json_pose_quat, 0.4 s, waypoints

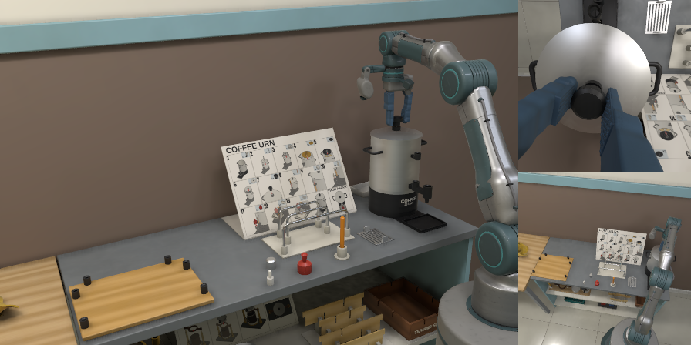R 613 -89 1130, -1 -1 -100, 24 97 -1, 34. Base. Camera -736 950 1550, 87 -37 -33, -40 -92 -4
{"arm": {"position": [0.613, -0.089, 1.130], "rotation": [0.004, -0.119, -0.993, 0.003], "gripper": 0.034}, "base": [0.000, 0.000, 0.000]}

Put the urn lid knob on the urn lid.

{"arm": {"position": [0.624, -0.097, 1.129], "rotation": [0.005, -0.516, -0.856, 0.002], "gripper": 0.024}}
